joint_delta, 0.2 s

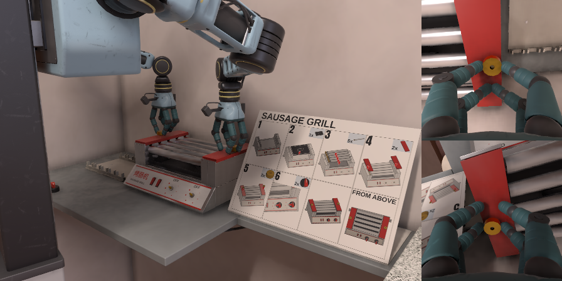R joints 68 -2 -91 64 70 -80 -23, 463 69 162, 0 0 -100, 0 100 0, 19, tips 19 -18 131, 19 17 131, -19 21 132, -19 -20 132. L joints 49 74 -72 101 74 -71 -52, 420 382 162, 0 0 -100, -17 99 0, 22, tips 18 19 130, 19 -19 131, -19 -6 127, -19 6 127. Torso joints 902. Base. Camera -187 -763 445, 56 79 -24, 82 -58 -1

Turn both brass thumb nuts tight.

R484466526451477489840501t500501500i500502501m500495499r500504500 L507494491513494497189485t500492498i500511497m500498501r500502501 B500500500
